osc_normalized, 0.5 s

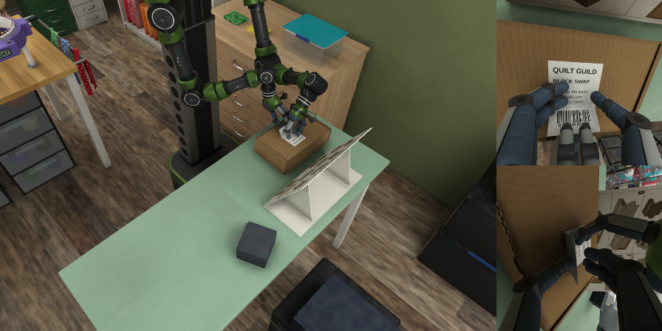R 511 24 119, 81 -5 -58, 58 3 81, 15, tips 0 -17 145, 12 15 146, -12 15 146. L 558 19 105, 2 -17 -99, -2 -99 17, 30, tips 0 25 146, 12 -23 147, -12 -23 147. Base. Camera 1198 -904 1204, -45 46 -77, 69 72 2

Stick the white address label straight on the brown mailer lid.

[0.000, 0.000, 0.000, 0.000, 0.000, 0.000, 0.75, 0.000, 0.000, 0.000, 0.000, 0.000, 0.000, 0.000, 0.000, 0.000, -0.003, 0.000, -0.039, 0.000, 0.000, 0.000, 0.51, 0.000, 0.000, 0.000, 0.000, -0.006, 0.006, 0.000, 0.000, 0.000, 0.000, 0.000, 0.000]
